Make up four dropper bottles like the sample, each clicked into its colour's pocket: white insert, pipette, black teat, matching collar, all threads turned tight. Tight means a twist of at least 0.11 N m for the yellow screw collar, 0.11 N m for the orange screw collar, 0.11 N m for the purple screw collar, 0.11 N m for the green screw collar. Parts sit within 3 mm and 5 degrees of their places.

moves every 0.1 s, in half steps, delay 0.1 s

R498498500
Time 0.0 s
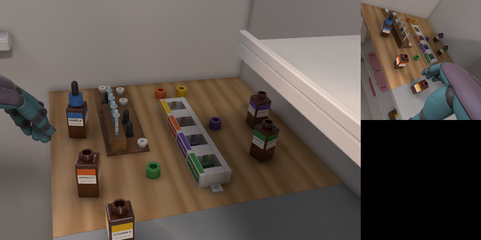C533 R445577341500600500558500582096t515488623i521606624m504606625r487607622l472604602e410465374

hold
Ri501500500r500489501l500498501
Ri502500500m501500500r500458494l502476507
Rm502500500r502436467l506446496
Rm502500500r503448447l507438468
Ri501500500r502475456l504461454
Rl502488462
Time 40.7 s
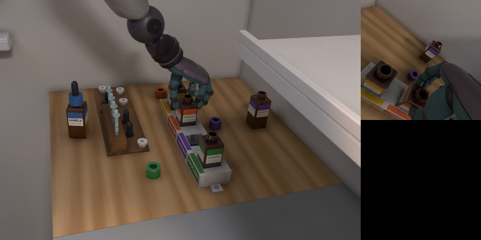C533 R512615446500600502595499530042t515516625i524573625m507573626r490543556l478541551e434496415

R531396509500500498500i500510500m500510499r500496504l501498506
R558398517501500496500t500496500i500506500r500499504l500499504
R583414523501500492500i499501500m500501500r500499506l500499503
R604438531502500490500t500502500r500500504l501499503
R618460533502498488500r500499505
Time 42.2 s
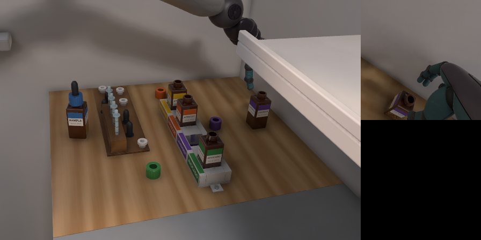C533 R559606459514599504594486531058t515510625i523583626m507583626r490541566l479539559e452524413

hold
hold
hold
R498504500
R498512500
R498528500500498500500
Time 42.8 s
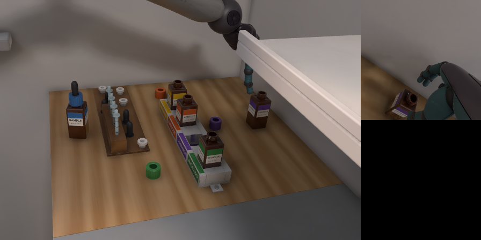C533 R559608459514599504594485531058t515510625i523583626m507583626r490541566l479539559e452526414

R498544500
R498554500
R500556500502498498500t500504500i500495500m500495500
R498546498
R498532498t500504500i500495500m500495500
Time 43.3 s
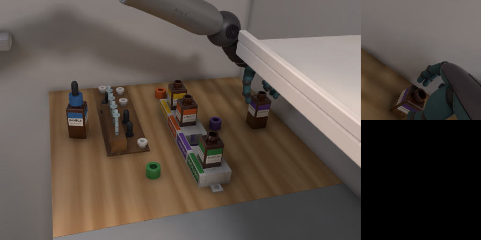C533 R559616460514599505594485532057t515511625i523582626m507582626r490541566l479539559e454531414

R498516498t500504500i500495500m500494500
Rt500504500i500495500m500494500
Rt500504500i500495500m500494500
Rt500504500i500495500m500494500
Rt500505500i500495500m500499500
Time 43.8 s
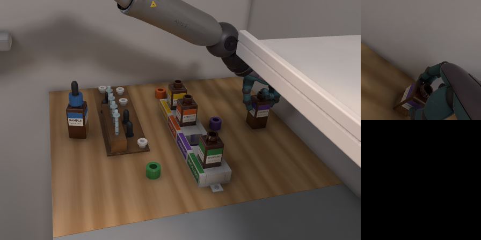C533 R560621459514599505593485532042t515517625i523574626m507573626r490541566l479539559e454534414

Rt500502499i500499499m500499499
R496500499t501507499i500498500m500497499r500500499l500501499
Rt501511498i500496499m500494498r500500497l501501498
Rt501512498i499494499m499493498l501501497
Rr500500497
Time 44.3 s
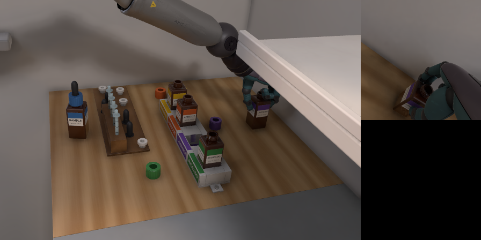C533 R560621459514599505593485532039t515518624i524572626m507572625r490541565l479539558e454534414

Rt501512498i499493499m499493498r500500497l500500498
Rr500500497l500500498
R498492500r500500497l500500498
R498480500
R494458497r500501497l500501498
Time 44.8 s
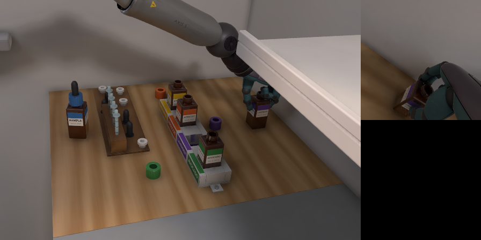C533 R560621460514599505593485532038t515519624i523572626m506572625r490541560l479540555e454534414

R489430492
R475408480
R457398465t500513498r499501498l500501498
R435406449
R415424434500502502500
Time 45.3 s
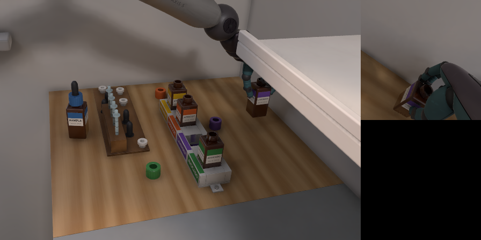C533 R557609457515599505593484532038t515519624i523572626m506571625r490542557l478541552e451521412

R401446423
R394462416
R392472414
R390478414500502502500
R394494416
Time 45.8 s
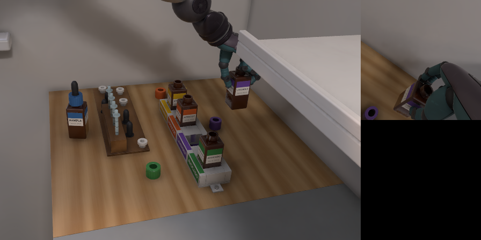C533 R538597443514599505594485531038t514519624i523571626m506571625r490542556l478542551e440497404

R397518419
R414548432
R435572449
R460578469e522526514
R480568485e525530520
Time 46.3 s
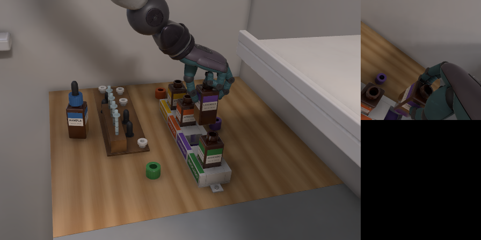C533 R520602428514599505594485530038t514519624i523571626m506571625r490542556l478542551e434487397

R491544494e518524517
Re511514510
hold
hold
hold
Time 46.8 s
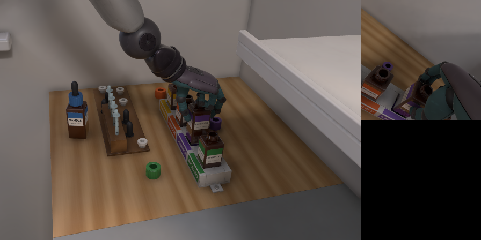C533 R517611426513599505594486530038t514519624i523571626m506571625r490542556l478542551e437491399

R500498498502500500500
R500500498
R500502498
R498502500502500500500
R498504500
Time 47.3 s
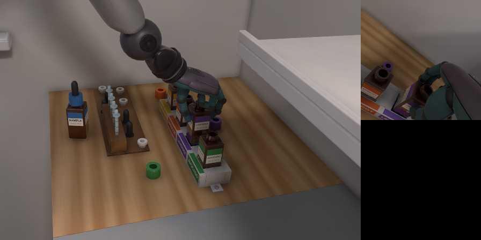C533 R518612426513599506594486530038t514519624i523571626m506571625r490542556l478542551e438492399

R498506500
R498508498
R498508498
R498506498
hold
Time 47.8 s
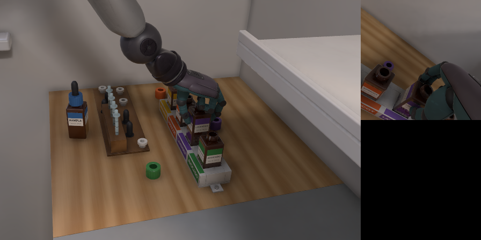C533 R518613426513599507594486530038t514519624i523571626m506571625r490542556l478542551e439493399

hold
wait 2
R498504500t501523495i499488497m500489497r500501501l500500501
R498512500t503537488i498481494m500482494
R498524500t505543483i498478493m500479492r500501500
R498534500t505545482i498478493m499479492l501500499
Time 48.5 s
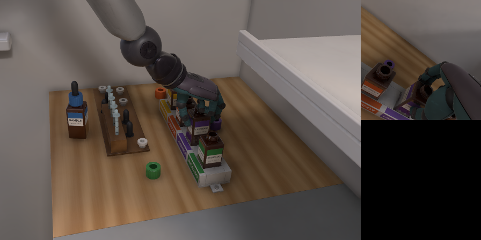C533 R518615426513599506594486530036t514519624i523570625m506570625r490543557l478542552e440494399

R498536500500500500500
R498536500r500500499
R498528500
R498532498
Rm499478491
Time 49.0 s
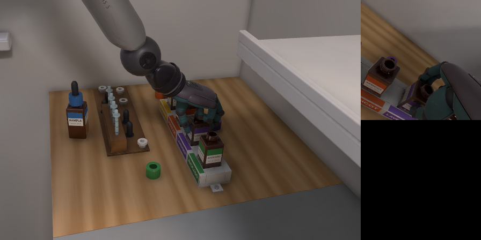C533 R518620427513599507594485530036t514520624i524570625m506571625r490543556l478542551e442497400

R498528498
R498520498
R498512498
R498506498
R498500498
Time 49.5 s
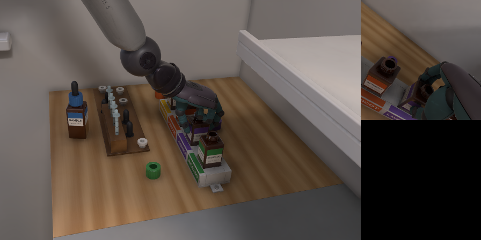C533 R518620427513599506594486530036t514520624i524570625m505570625r490543556l478542551e442498401

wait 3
R498500498t505541485i498480494m500480492
R498498498t504534490i498484496m500484495r500501499l500501499
R498494498t503525494i499488497m500488496
R498490498t502518496i499492498m500491497
R498490498t502514498i499493499m500493498
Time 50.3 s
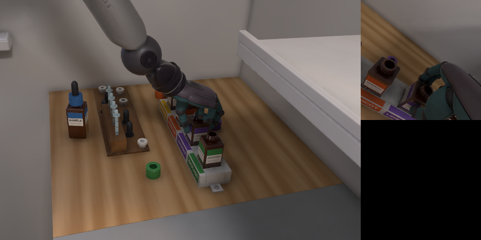C533 R518619427512599506594486530036t514519624i524571625m506571625r490543555l478542550e442497400

Rt501512498i499495499m500494498
Rt501510499m500495499l500499501
Rt501509499i500496499r500499501
Rt501508499i500497499m500496499r500499502l501499502
Rt500507499r500499503l501499502
R498486500t500504500i500498500m500498500r500500501l500500501
R498474500t499500500i500499500m500499500r500501498l499500499
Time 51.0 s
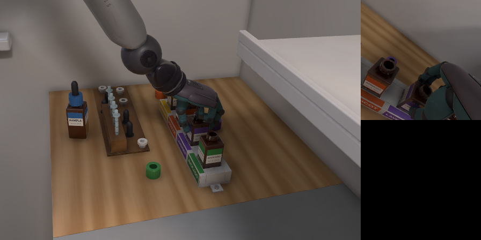C533 R518619426512599506594486530039t515518625i524572625m507571626r490542557l478541552e441496400

R496450501t500498500i500502500m500502500r500501498
R491424505t500496500i500504500m500504500
R477406517500496502500t500492499i500511500m500511499r500499502l501500501
R456400537499490504500t500495499i500508500m500509499r500498503l501499504
R432418560499484506500t501498500r500498507l501499503
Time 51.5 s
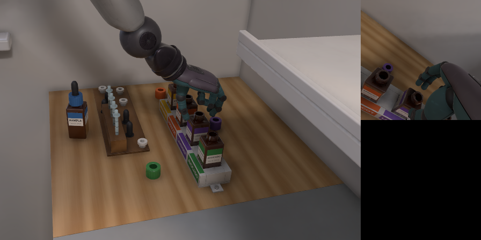C533 R517609427513599507594486530048t514513625i524576626m507576626r490543556l477541551e436490398

R412450579499480508500t501502500m500501500r500500504l501498505
R401484590498478510500t501514500i500488500m499488500r500499507l501499506
R394506596500476510500
R393514598500476510500t500503500i500499500m500499500r500499503
R393516598501476508500t500503499i500499499m500499499r500500499l500500499
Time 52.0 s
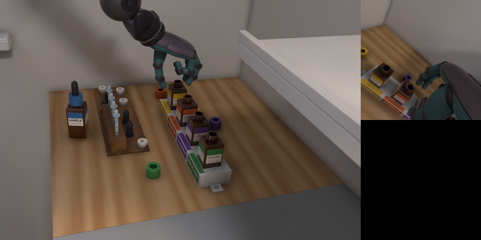C533 R501599443507600507590491542038t515520624i524572626m506573626r490540565l479539559e425481400

R393516598501476508500t500499500i500498500m500498500r499500500l501500500
R392518596503476509500t500503500i500494500r500500499l500500499
R394518596502476511500t500501500m500497500r500500499l500500499
R394518596502476511500t500503500i500499500m500498500r500500501l500500501
R394520596502476511500i500499500r500500501l501500500
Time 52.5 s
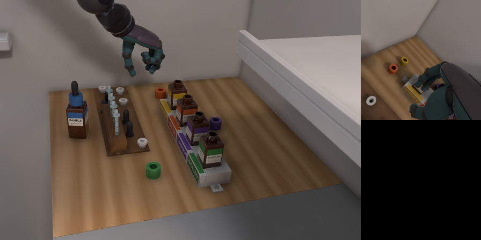C533 R480603463500600509582495557033t515522624i524569626m506570625r490540565l479539559e420480408

R394522596503476509500i500501500l500500501
R396534593503476509500
R403552588503478507500
R420574572503482507500
R441594551503488505500
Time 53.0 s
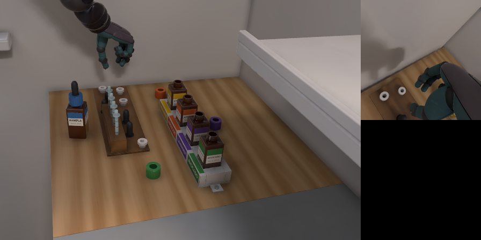C533 R459609482492599509572499569030t515524624i524570626m506569625r490540566l478539560e417483418

R465592531
R482576513502496502500
R493550505
hold
hold
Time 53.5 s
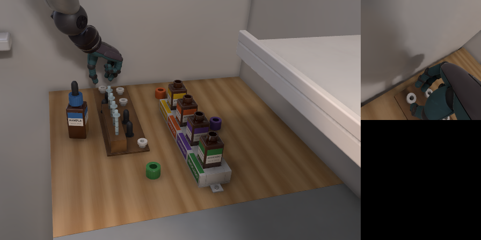C533 R451625490489599510568500573030t515524624i524570626m506569625r490540566l478539560e421494430

hold
hold
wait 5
R500504498
R500510500
R498522502
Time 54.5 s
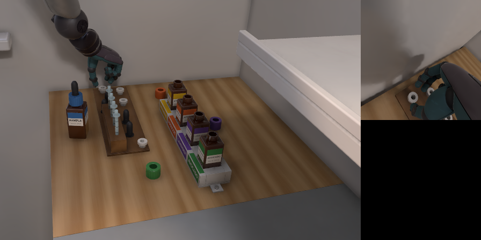C533 R451627490489599510568500574030t515524624i524570626m506569625r490540566l478539560e422496430

R497528504t500504500i500494500m500495500
R498528502
R498524500i500494500m500495500
Rt499504500i500494500m500495500
Ri500494500m500495500
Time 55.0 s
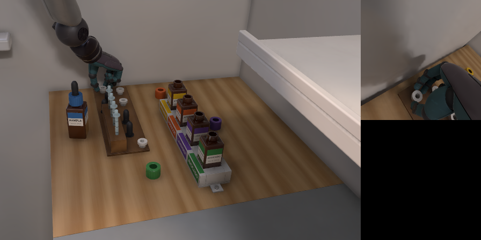C533 R451632491489599510568500574021t516528624i524564626m506564625r490540566l478539560e423499433

Rt500504500i500494500m500495500
Rt500501499i499498499m500499499
Rt501506498i499497498m500498498r500500499l501500499
Rt501510497i499496498m500497498r500500497l501500497
Ri499496499
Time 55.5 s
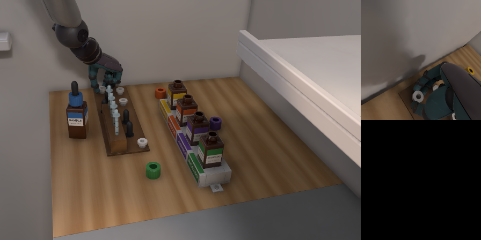C533 R451632491489599510568500574017t515529624i524560625m506561625r490540565l479539559e423500433

Rr500500497
Rt501508499r500500497l501500497
hold
Rr500500497
Rr500500497l500500498
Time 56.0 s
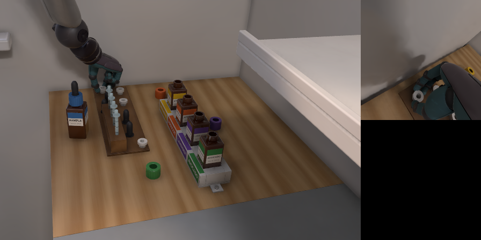C533 R451632491489599510568500574016t515530624i524560626m506561625r490540561l479539555e423500433

R500492498
R500482498
R503458496t501508498r500501498l500501498
R506430491
R518408477500504498500
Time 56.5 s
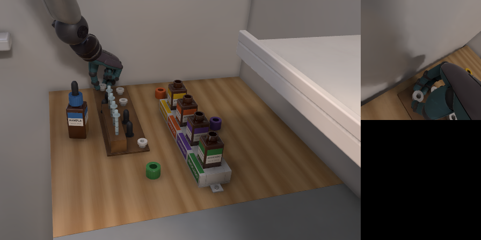C533 R451629491489599510568500574016t515530624i524561626m506561625r491540557l479540552e423498432

R535396457500506500500r499501499l500501499
R553404435500508500500
R572420418500510500500
R582442406500512500500r500502499l500501500
R589456399500514500500
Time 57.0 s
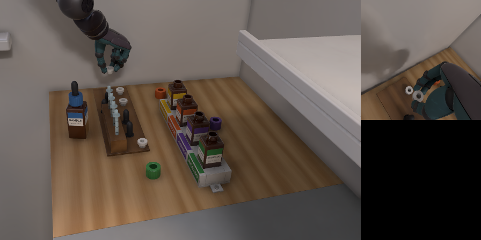C533 R460611480490599511571500570016t515530624i524561626m506561625r490541556l478541551e421485417

R590464395500514500500
R592466393500514500500
R592466393500514500500
R592466393500514500500
R592466395502514500500
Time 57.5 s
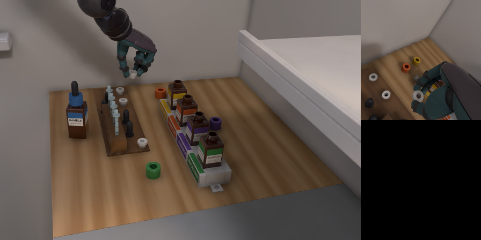C533 R478603460491599511578500563016t515530624i524561626m506561625r490543556l478542551e429482395

R592468395502514500500
R592468395500514500500
R590468393500514500500
R590468395500514500500
R590468395500514500500
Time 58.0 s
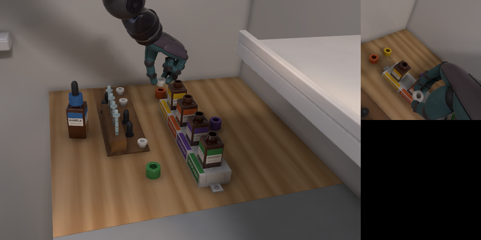C533 R496597439492599512583500555016t515530624i524561626m506561625r490543556l478542551e433484373

R590468395500514500500
R590468395500514500500
R588480394502514500500
R587502396502514500500
R575534411500512500500
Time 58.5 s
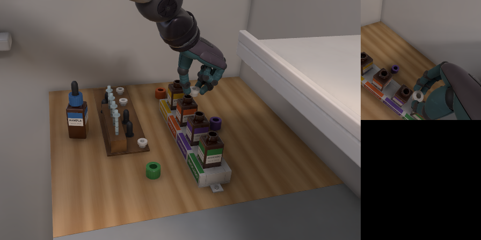C533 R514592418493599514588500547016t515530624i524561626m506561625r490543556l478542551e434489357

R555566436500510498500
R533578461
R513570482
R503546492
R498522498500500500500
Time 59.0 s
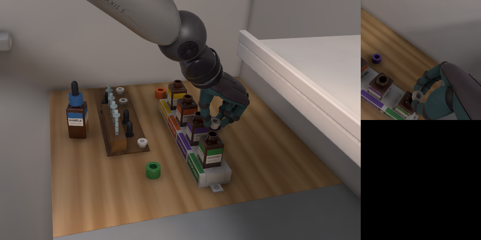C533 R524604407494599514591500542016t515530624i524561626m506561625r490543556l478542551e441500351

hold
hold
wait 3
R496498501
hold
hold
